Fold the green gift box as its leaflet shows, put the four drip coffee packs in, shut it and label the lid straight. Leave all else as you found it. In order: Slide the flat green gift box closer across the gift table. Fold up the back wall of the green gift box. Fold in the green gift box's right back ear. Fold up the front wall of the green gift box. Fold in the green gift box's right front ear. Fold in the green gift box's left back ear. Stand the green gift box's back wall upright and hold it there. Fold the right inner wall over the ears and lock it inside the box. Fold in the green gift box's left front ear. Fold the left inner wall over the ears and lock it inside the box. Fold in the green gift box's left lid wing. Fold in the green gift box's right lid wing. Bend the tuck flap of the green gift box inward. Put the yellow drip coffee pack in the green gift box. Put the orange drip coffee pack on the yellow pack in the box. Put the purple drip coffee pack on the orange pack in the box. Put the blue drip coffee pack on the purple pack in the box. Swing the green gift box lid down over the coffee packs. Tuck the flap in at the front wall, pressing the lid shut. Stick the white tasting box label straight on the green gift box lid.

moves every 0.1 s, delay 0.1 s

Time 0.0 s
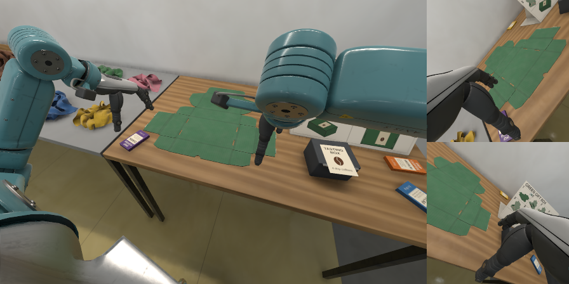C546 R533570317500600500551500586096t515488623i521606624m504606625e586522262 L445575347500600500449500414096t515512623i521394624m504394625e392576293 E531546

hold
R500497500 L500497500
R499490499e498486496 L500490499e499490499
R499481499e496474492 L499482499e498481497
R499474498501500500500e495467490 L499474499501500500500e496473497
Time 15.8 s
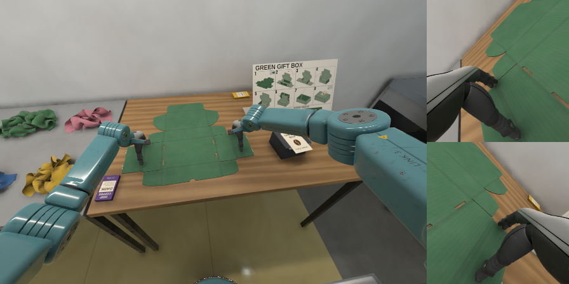C547 R530641383501600494483506598096t515488623i521606624m504607625e575560310 L426641366501600494517494402096t515512623i521393624m504393625e420590273 E492547

R510501459 L510501462499501500500
R507501456m500498501 L507501458499501500500
R505501455499501500500 L506501457
R505501455 L506501457
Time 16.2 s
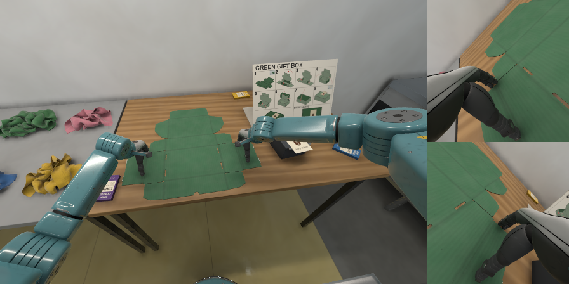C547 R535641365501600494484506599096t515488623i521606624m504607625e593557305 L431641349501600494516494401096t515512623i521394624m504394625e414600256 E492547

R505501456 L505501458499501500500
R505501458499500500500 L505500460
R504501467 L504500468m501501500
R503501476m500499500 L503501477m501501501
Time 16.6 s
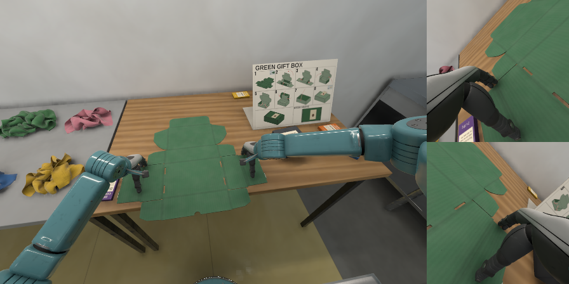C547 R538641348501600494485506599096t515488623i521606624m504606626e602558300 L434641332501600494515494401096t515512623i521394624m504394625e410604243 E492547

R502501482e505498497 L502501483
R502500484499501500500 L502500485
R501496491m500498500 L501496492
R500490500 L500490500
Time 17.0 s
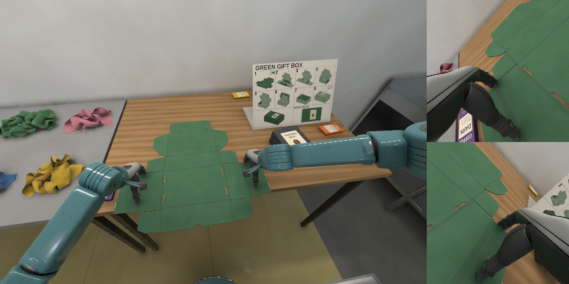C547 R539641340501600493486507599096t515488623i521606624m504606626e605557298 L435641325501600494515494401096t515512623i521394624m505394626e409605238 E492547

R499477506 L499477505m500501500
R499468505m500501500 L499468504m500499499
R499476502 L499475502
R500490500
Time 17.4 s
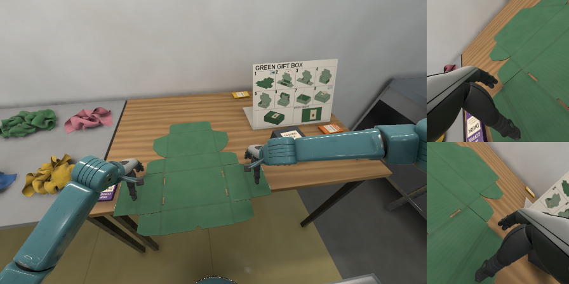C547 R538631342500600493486507599096t515488623i521606624m504606625e606552298 L434631326501600493515493401096t515512623i521394624m505395626e408603243 E492547

hold
L500500501500501500500
L501500500
hold
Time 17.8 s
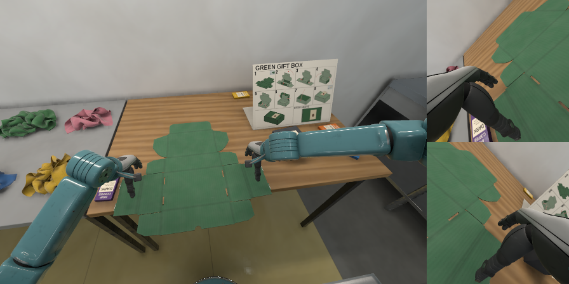C547 R538630342501600493486507599096t515488623i521606624m504606625e606552298 L434630327501600493514493401096t515512623i521394624m505394625e408603243 E492547

hold
hold
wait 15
R499500485493507506500 L507501506500506499500
R498500470487515513500 L514503511501513499500
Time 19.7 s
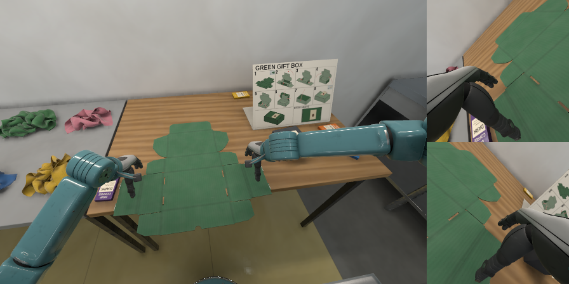C547 R538630340497599490489510599096t515488623i521606624m504606625e607552298 L435630327501600493511493401096t515512623i521394624m505394625e408603243 E492547

R497499463484520517500 L518503513501516500500
R497498464483520517500 L518503513501516500500
R495497465483520517500 L519503513501517499500
R494496466483519517500 L519503513501517499500
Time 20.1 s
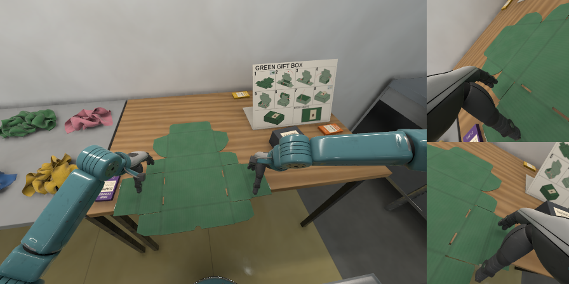C547 R536629324468591472512533594096t515488623i521606624m504606625e614554291 L443632333500600494488494401096t515512623i521394624m505394625e409601249 E492547

R493495467483519516500 L518503512501516499500
R492494469483519516500 L518503512501516499500
R491494471483520517500e512499485 L518503513501516499500
R491494474483520517500 L518503513501516500500
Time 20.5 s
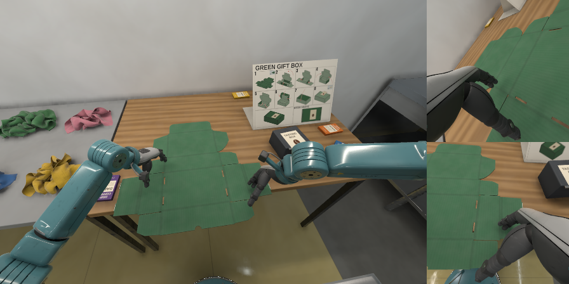C547 R532626312444575465524555580096t515488623i521606624m504606625e619555286 L450633337500600495467496406096t515512623i521394624m505394625e410600253 E492547

R491494476483519517500 L518503513501516500500
R492494478483519517500 L518503512501517499500
R492493480483519517500 L518503513501517499500
R493494482483519517500 L518503513501516499500
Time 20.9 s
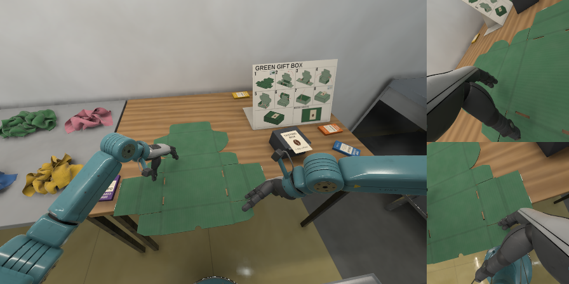C547 R527623302419549470527579556096t515488623i521606624m504606625e623555280 L457634343499600497446497416096t515512623i521394624m505394625e413597260 E492547

R494494485483519517500 L518503513501516499500
R496495488483520516500 L518503512501516499500
R497495490483520516500 L518503512501516500500
R497496491484519517500 L518503513501516500500
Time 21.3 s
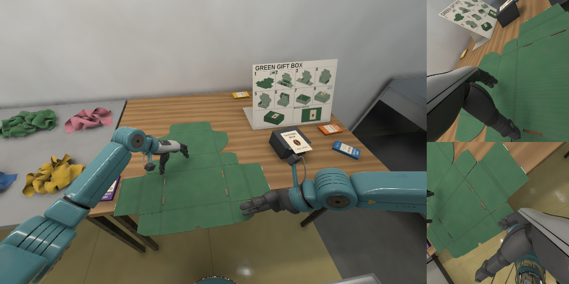C547 R524619297403522486518594527096t515488623i521606624m504606625e627556273 L465636348500600498428498431096t515512623i521394624m505394625e418594268 E492547

R495500488485519516500 L518503513501516499500
R492504483486517514500 L518503513501516499500
R487509476490512510500 L516502511501515500500
R483513472495508506500 L514502510501513500500
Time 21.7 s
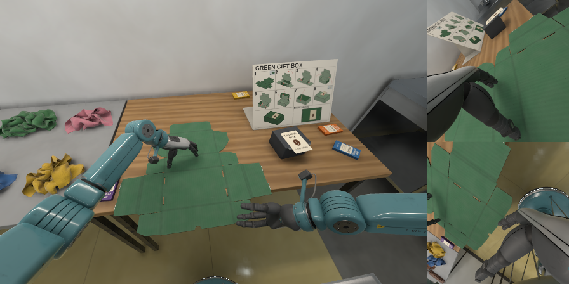C547 R521620291401499511500600503096t515488623i521606624m504606625e629561266 L473637354500600499412499452096t515512623i521394624m505394625e428586278 E492547

R483514474497506504500 L511502508501510500500
R489509484498504502500 L507501504501506500500
hold
hold
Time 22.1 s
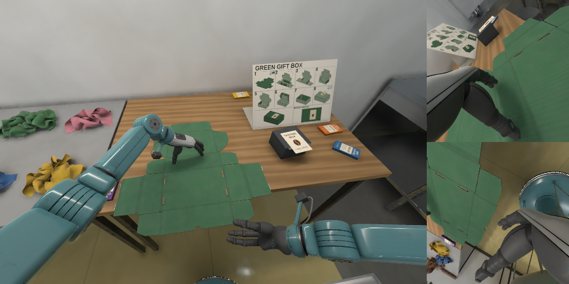C547 R516623284401496517496600500096t515488623i521606624m504606625e627571260 L476637356500600500408500461096t515512623i521394624m505394625e433583282 E492547

hold
hold
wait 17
R498518499500505500500 L499506500
R496536499501509501500 L499512499
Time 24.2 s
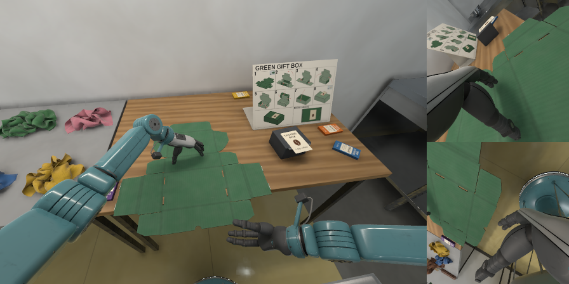C547 R516624284402496517496600501096t515488623i521606624m504606625e627573259 L476638356500600500408500460096t515512623i521394624m505394625e433583282 E492547

R492540505500512501500 L500515498
R487530515500513500500 L500514499
R483517525500512499500e473539474 L500511500
R480504531500511499500e471535482 Lm499499501
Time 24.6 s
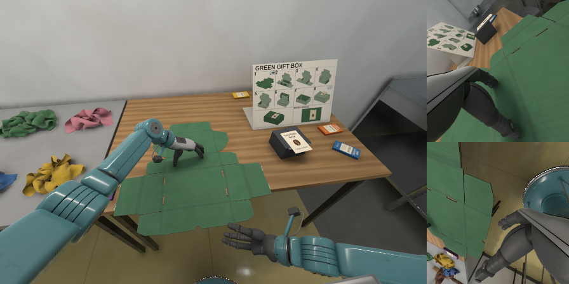C547 R513637287405495531495600501096t515488623i521606624m504606625e621586249 L476642356501600501408501460096t515512623i521394624m505395625e434584282 E492547

R484484526499507499500e479523490 Lm498498501
R491463515499501498500e493507498
R497450509499495497500e504494513 Lm498497501
R497446511499492497500e508488529
